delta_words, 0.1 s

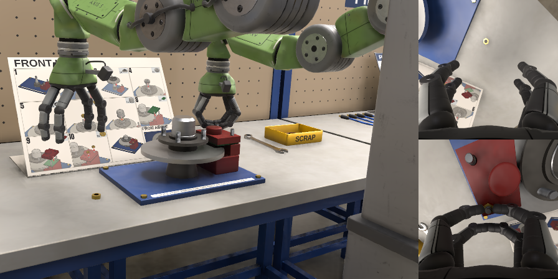R 27 262 1191, 0 100 0, -96 0 -29, 11, tips 18 -13 130, 18 14 130, -18 5 129, -18 -5 129. L -267 221 935, 0 100 0, -45 0 -89, 105, tips 19 61 147, 18 -60 147, -18 -61 147, -18 61 147. Base. Camera 364, 1 24 97, 100 -5 0

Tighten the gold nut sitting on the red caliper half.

R right 2 cw 7 close 11t500524480i500465468m500468469r500532468 L right 0 open 1i500500500m500499500r500500500 B500500500
